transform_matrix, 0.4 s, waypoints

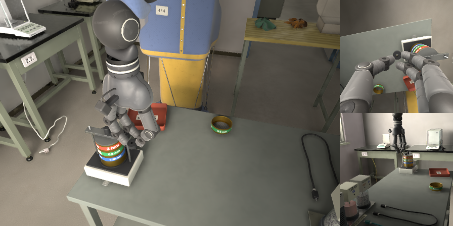R 933 91 189, -1 0 -100, -29 -96 0, 7, tips 0 -15 176, 15 21 178, -15 8 175. Base. Camera 1289 268 580, -75 -19 -63, -24 97 -1
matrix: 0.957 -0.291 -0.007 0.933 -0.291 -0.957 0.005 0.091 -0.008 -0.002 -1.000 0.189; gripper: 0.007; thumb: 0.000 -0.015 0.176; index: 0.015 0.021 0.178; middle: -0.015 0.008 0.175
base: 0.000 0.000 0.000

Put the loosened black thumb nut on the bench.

matrix: 0.471 -0.882 -0.003 0.948 -0.882 -0.471 0.007 0.137 -0.007 -0.001 -1.000 0.108; gripper: 0.000; thumb: 0.000 -0.008 0.173; index: 0.015 0.009 0.174; middle: -0.015 0.009 0.175
base: 0.000 0.000 0.001
